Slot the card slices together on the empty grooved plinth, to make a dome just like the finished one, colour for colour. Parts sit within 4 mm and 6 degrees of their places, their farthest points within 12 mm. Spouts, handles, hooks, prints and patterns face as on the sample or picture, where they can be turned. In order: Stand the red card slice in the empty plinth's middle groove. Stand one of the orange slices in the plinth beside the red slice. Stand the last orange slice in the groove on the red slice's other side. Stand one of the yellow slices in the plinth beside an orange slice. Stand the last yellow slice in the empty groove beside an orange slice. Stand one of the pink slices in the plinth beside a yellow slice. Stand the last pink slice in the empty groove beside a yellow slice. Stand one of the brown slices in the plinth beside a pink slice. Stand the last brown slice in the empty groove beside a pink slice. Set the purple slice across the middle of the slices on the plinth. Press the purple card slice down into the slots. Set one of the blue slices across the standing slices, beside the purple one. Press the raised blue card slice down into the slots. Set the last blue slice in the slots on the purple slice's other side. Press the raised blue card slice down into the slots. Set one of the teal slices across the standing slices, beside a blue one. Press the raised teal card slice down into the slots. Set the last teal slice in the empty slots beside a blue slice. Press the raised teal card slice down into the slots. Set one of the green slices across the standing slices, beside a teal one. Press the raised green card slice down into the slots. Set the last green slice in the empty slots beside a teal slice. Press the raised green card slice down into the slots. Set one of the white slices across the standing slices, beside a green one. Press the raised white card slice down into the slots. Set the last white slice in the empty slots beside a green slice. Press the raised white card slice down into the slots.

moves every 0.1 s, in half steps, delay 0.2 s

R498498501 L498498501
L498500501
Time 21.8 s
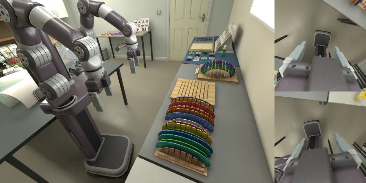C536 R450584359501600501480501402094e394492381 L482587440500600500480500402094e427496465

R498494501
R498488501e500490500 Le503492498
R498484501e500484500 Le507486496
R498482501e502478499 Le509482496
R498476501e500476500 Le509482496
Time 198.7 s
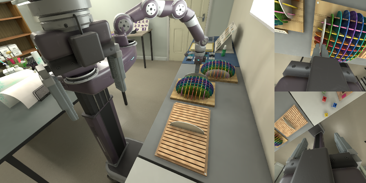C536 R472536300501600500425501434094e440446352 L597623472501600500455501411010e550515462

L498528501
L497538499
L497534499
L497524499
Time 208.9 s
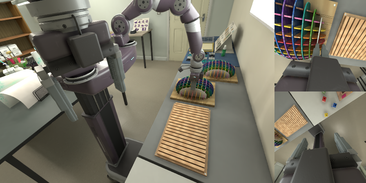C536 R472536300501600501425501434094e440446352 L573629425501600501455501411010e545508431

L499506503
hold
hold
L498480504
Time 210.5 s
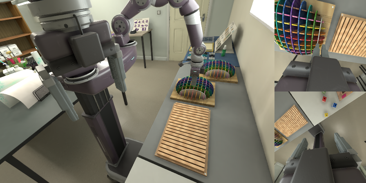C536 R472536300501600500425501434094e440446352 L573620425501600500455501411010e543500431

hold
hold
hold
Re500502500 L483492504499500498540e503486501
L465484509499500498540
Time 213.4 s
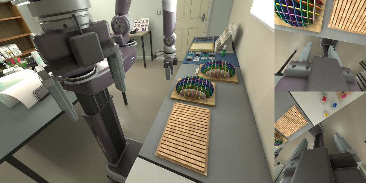C536 R472536300501600501425501434094e441446352 L536605433501600500455501411060e524479436

done
